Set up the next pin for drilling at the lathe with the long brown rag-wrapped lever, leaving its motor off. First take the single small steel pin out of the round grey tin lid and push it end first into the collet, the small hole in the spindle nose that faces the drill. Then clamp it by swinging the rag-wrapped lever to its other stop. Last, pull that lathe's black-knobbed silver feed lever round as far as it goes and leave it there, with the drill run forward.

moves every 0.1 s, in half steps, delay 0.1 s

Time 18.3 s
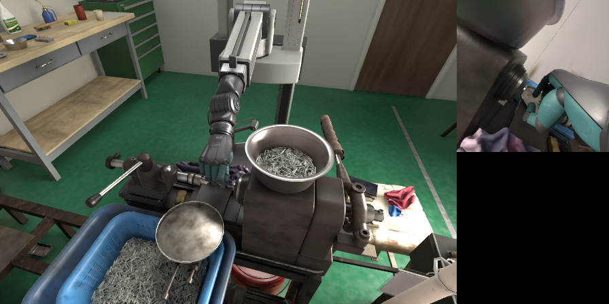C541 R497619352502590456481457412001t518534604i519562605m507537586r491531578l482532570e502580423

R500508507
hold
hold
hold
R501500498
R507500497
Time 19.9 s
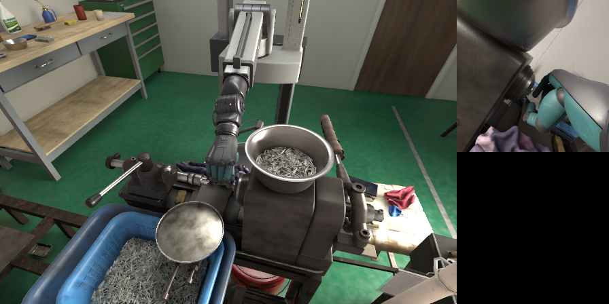C541 R500620353502590456481457412001t518534604i519562605m507537586r491531579l482532570e505581424

hold
R498500499
hold
hold
hold
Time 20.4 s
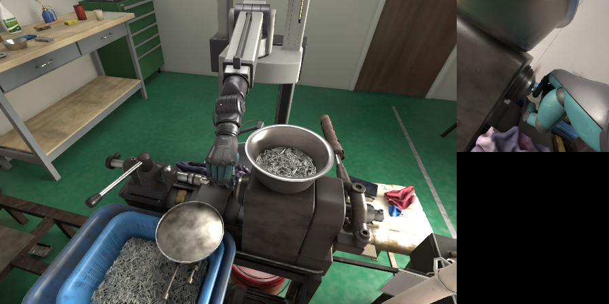C541 R501620353502590456481457412001t518534604i519562605m507537586r491531579l482532570e505581423

hold
hold
hold
Ri499500500
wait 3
R494500501
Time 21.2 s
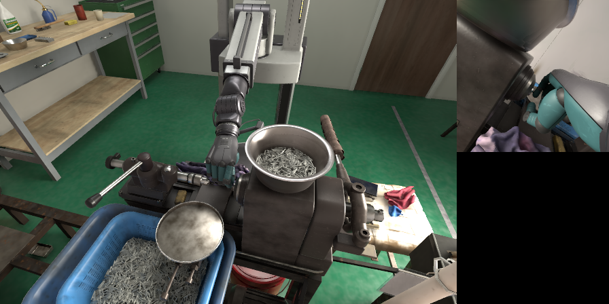C541 R501620353502590456481457412001t518534604i518562605m507537586r491531579l482532570e505581423

R489498502
R489486505506500499500
R493472507514500497500
R497458512522500496500i500501500
R499452516528500495500i500500499
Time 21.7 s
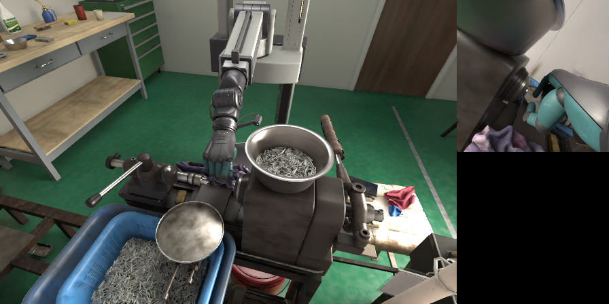C541 R499616354503593462481464409001t518534604i518562605m507537586r491531579l482532570e504577423

R504460522530502499500i500500499
R510472528530504501500i500499500
R514476536532504503500
R515474539532504503500
R515472542532504503500
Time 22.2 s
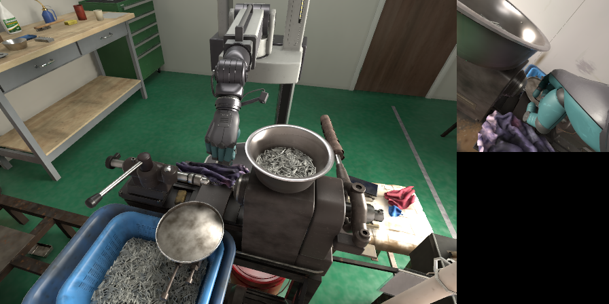C541 R501607364502599490478490403001t518534604i518562604m507537586r491531579l482532570e506561421

R517472543531504504500
R515474539527504504500
R513480531522502503500
R506490516514500500500i500501500
R501496506
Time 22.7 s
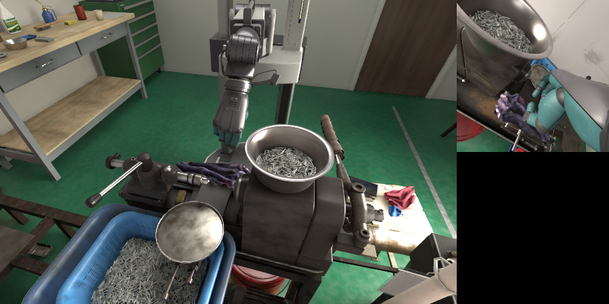C541 R505600375498599513475512404001t518534604i518562604m507537586r491531579l482532570e511549420

R498500499
R498500499500500500500
hold
Rt512506503i499507504m499502506r500501501
Rt534521500i497536509m497522527r499506514l500501505
Rt544538490i502560500m495572534r495546538l492519526
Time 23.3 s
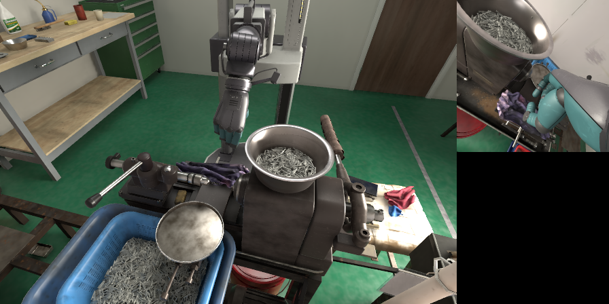C541 R505600375499599514475513404001t520534605i518564605m506537588r491531579l482532570e512548420

Rt535549477i508562487m496597512r493585530l481556530
Rt510551469i508539484m501587484r493594502l479576511
Rt490537476i507521485r497563482l485564490
Rt487519487i503506495m502511492r499527483l495529487
Rt494501501i499493507m500494505r500509492l499511491
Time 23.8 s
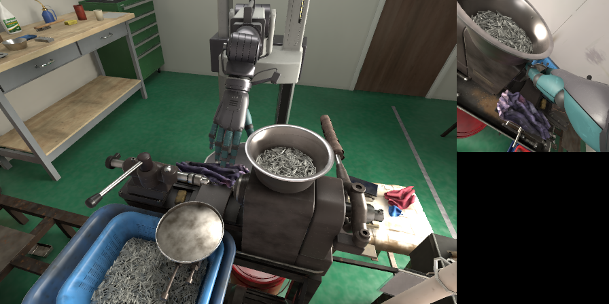C541 R505600375499599514475513404027t565598576i524635598m504643603r483628605l461605595e512548420

Rt498486510i492464524m499462521r500487510l500498502
Rt491472514i491435526m500419510r503439518l505470514
Rt479461508i495430515m502407483r506410498l514434505
Rt469456498i500447501m503434470r507418472l517430484
Rt477469494m502472475r504455467l511451472
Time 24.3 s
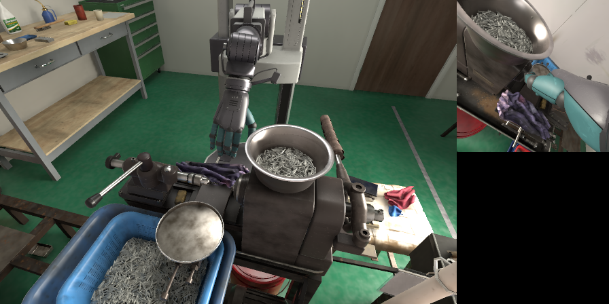C541 R505600375499599514475513404000t547578587i516578623m504567617r487579617l468582603e512548420

Rt485482496i500490498l508481479
Rt495495497i500494498m500496492r501495492
R500502500502500501500t498497497r501497492l502498494
R514504512509502501500t499498498i500499500
R531504526516504501500l501499496
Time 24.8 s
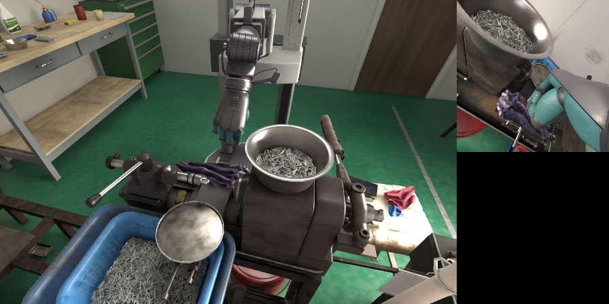C541 R506600375498599515475514404000t523546581i518549619m506537588r491532582l479533575e512548420

R546506539523506501500t498500499i500501500
R557510551529508500500
R565510557532508503500t499500500
R569508554532508503500
R578508541522510503500
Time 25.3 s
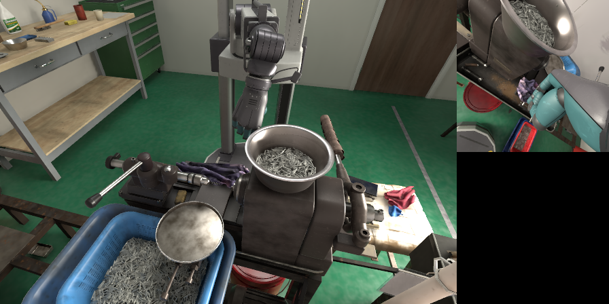C541 R519602388498593536469533411000t521545580i518550619m506537587r491531578l480532571e524548420

R589508526511510502500
R595506514499508504500
R597506503494508505500
R596514498488508504500
R591526491482506502500
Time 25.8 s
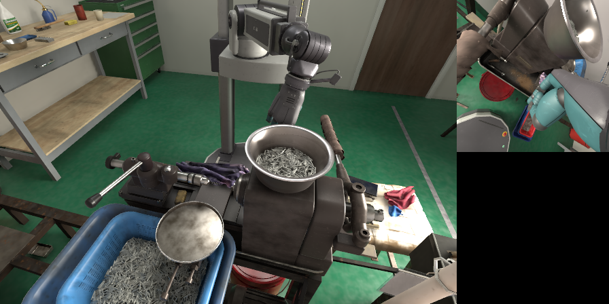C541 R543604395496591542459537417000t521545580i518550619m506537587r491531578l480532571e546549422

R583538489478504500500
R573544485479500495500
R561532486482500495500
R548514487482500495500
R539504488485500494500
